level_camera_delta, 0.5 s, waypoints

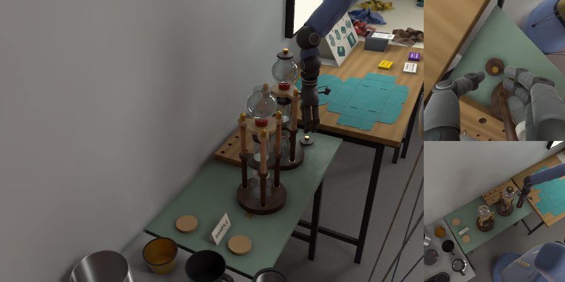R 331 900 1403, 1 100 -6, 7 -6 -100, 39, tips 0 -31 177, 15 30 178, -15 30 178. Base. Camera 946, -4 56 83, 100 7 0

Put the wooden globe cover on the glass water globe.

R500511500500500501499t500500500i500500500m500500500 B500500500
